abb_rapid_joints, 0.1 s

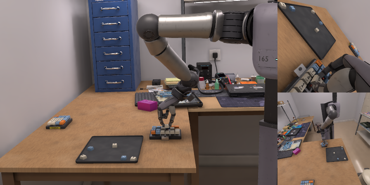R joints 101 43 -44 133 -31 79 28, 135 -423 56, 0 0 -100, 70 -71 0, 5, tips 13 26 104, 14 51 105, 5 37 59, -8 34 52. Torso joints 806. Base. Camera 1040 461 464, -64 -74 -21, -75 66 -5
MoveAbsJ [100.8,43.0,-43.6,132.6,-30.5,78.6,27.5], vmax, fine, tool0;
g_MoveTo 5.1;
Set_thumb [12.7,25.9,104.4];
Set_index [13.5,50.7,105.5];
Set_middle [5.4,36.6,59.2];
Set_ring [-8.1,34.0,52.2];
Set_torso [806.0];
Set_base [0.0,0.0,0.0];

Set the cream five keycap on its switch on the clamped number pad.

MoveAbsJ [100.7,44.7,-42.7,132.6,-28.8,78.1,28.2], vmax, fine, tool0;
g_MoveTo 0.0;
Set_thumb [12.8,29.5,103.7];
Set_index [13.5,47.4,104.6];
Set_middle [5.4,36.6,59.0];
Set_ring [-8.1,34.0,52.1];
